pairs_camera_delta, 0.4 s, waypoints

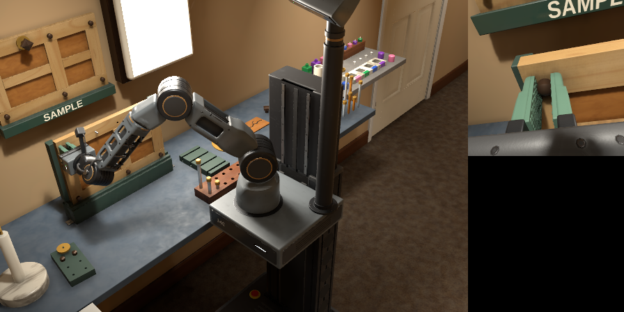R -535 -19 1612, -70 -38 60, 71 -42 57, 14. Base. Camera 1964, -5 -83 -56

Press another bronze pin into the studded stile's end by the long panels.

position x=-2 y=-1 z=+2 rotation rx=+0.0 ry=-0.1 rz=+0.1 grip=-14 | base forward=+0 left=+0 turn_left=-0.1
